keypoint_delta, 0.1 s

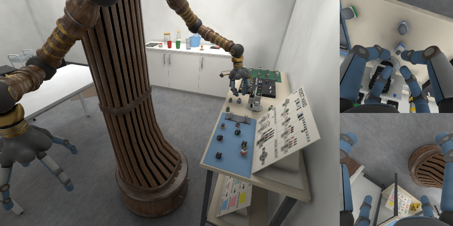R -418 467 360, 0 100 0, 43 0 90, 195, tips 0 -110 179, 109 0 179, 0 109 179, -109 0 179. L 465 585 1084, 19 96 -19, -55 27 79, 33, tips 0 27 178, 31 0 177, 0 -25 177, -25 0 177. Base. Camera 1448, -2 56 83, 100 3 0

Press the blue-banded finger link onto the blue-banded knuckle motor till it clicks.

R500500500t500500500i500500500m500500500r500500500 L500505500495503506504499493t500504501i499500501m500495502r495500502 B500500500
